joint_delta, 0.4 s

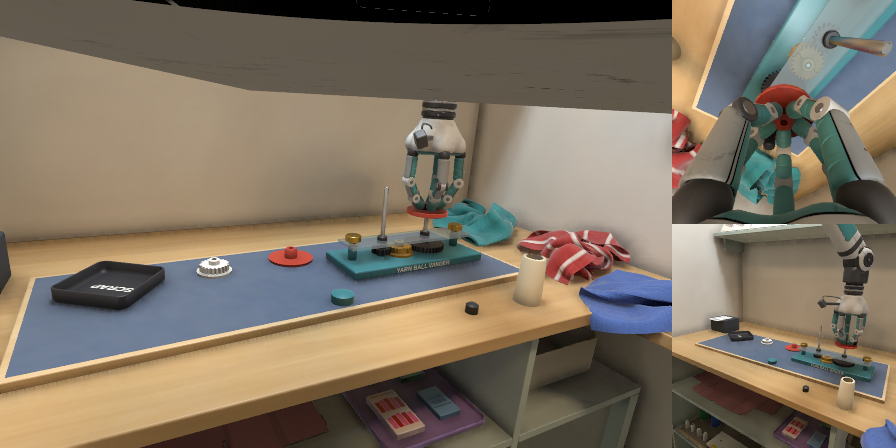R joints 5 62 68 0 49 -10, 723 -53 124, 0 0 -100, 100 9 0, 17, tips 0 -16 147, 17 -5 146, 10 13 147, -10 13 147, -16 -5 146. Torso joints 861. Camera -28 181 289, 96 -8 -27, -7 -100 5

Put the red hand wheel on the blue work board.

R500498500500503500486t500512494i486505491m489487491r510486490l515503492
